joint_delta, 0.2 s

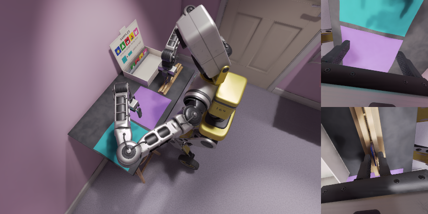R joints 108 31 -109 127 -83 73 3, 311 -82 66, 0 0 -100, -100 1 0, 18. L joints 113 66 -104 121 102 -92 -37, 363 262 139, 0 0 -100, 100 -3 0, 110. Torso joints 328. Base. Camera -10 542 933, 26 -41 -87, -88 -47 -4

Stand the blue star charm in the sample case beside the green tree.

R495499496499491496507500 B500500500
